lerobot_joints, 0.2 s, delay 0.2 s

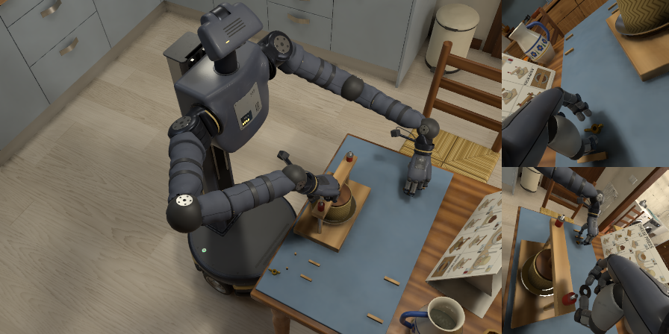R joints 113 51 -115 122 93 -40 10, 458 -100 1015, 1 2 -100, 50 86 2, 9, tips 17 30 106, 18 64 108, 6 44 68, -10 41 60, -21 40 55. L joints 49 28 -36 57 77 -75 -64, 630 225 814, -1 0 -100, -32 95 0, 32, tips 15 -23 124, 24 -70 125, 6 -70 125, -10 -40 66, -21 -39 60. Torso joints 692. Base. Camera 842 -858 2295, -40 46 -79, 81 57 -8
{"right_j1.pos": 113.4, "right_j2.pos": 51.1, "right_j3.pos": -114.7, "right_j4.pos": 121.6, "right_j5.pos": 93.1, "right_j6.pos": -39.7, "right_j7.pos": 10.0, "right_grip.pos": 10, "right_thumb_x.pos": 17.0, "right_thumb_y.pos": 30.0, "right_thumb_z.pos": 105.9, "right_index_x.pos": 17.6, "right_index_y.pos": 64.4, "right_index_z.pos": 107.5, "right_middle_x.pos": 6.4, "right_middle_y.pos": 44.3, "right_middle_z.pos": 67.5, "right_ring_x.pos": -10.1, "right_ring_y.pos": 41.3, "right_ring_z.pos": 60.4, "right_little_x.pos": -21.3, "right_little_y.pos": 40.2, "right_little_z.pos": 54.8, "left_j1.pos": 48.8, "left_j2.pos": 28.4, "left_j3.pos": -36.2, "left_j4.pos": 57.4, "left_j5.pos": 77.2, "left_j6.pos": -75.2, "left_j7.pos": -64.3, "left_grip.pos": 33, "left_thumb_x.pos": 15.2, "left_thumb_y.pos": -23.2, "left_thumb_z.pos": 124.1, "left_index_x.pos": 23.8, "left_index_y.pos": -70.3, "left_index_z.pos": 125.1, "left_middle_x.pos": 6.4, "left_middle_y.pos": -70.5, "left_middle_z.pos": 125.2, "left_ring_x.pos": -9.7, "left_ring_y.pos": -40.2, "left_ring_z.pos": 66.0, "left_little_x.pos": -21.4, "left_little_y.pos": -39.0, "left_little_z.pos": 59.7, "t1.pos": 692.2, "forward.pos": 0.0, "left.pos": 0.0, "turn_left.pos": 0.0}

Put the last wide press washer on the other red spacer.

{"right_j1.pos": 112.8, "right_j2.pos": 51.2, "right_j3.pos": -116.9, "right_j4.pos": 122.5, "right_j5.pos": 89.1, "right_j6.pos": -37.7, "right_j7.pos": 11.9, "right_grip.pos": 8, "right_thumb_x.pos": 17.2, "right_thumb_y.pos": 31.3, "right_thumb_z.pos": 105.1, "right_index_x.pos": 18.1, "right_index_y.pos": 61.7, "right_index_z.pos": 106.5, "right_middle_x.pos": 6.4, "right_middle_y.pos": 44.0, "right_middle_z.pos": 67.2, "right_ring_x.pos": -10.2, "right_ring_y.pos": 41.3, "right_ring_z.pos": 59.9, "right_little_x.pos": -21.2, "right_little_y.pos": 40.2, "right_little_z.pos": 54.4, "left_j1.pos": 48.3, "left_j2.pos": 27.1, "left_j3.pos": -36.3, "left_j4.pos": 54.2, "left_j5.pos": 77.0, "left_j6.pos": -73.6, "left_j7.pos": -66.9, "left_grip.pos": 33, "left_thumb_x.pos": 14.8, "left_thumb_y.pos": -23.8, "left_thumb_z.pos": 124.4, "left_index_x.pos": 23.8, "left_index_y.pos": -70.0, "left_index_z.pos": 125.3, "left_middle_x.pos": 6.4, "left_middle_y.pos": -69.7, "left_middle_z.pos": 124.8, "left_ring_x.pos": -10.2, "left_ring_y.pos": -40.2, "left_ring_z.pos": 66.1, "left_little_x.pos": -21.2, "left_little_y.pos": -39.0, "left_little_z.pos": 60.1, "t1.pos": 693.0, "forward.pos": 0.0, "left.pos": 0.0, "turn_left.pos": 0.0}
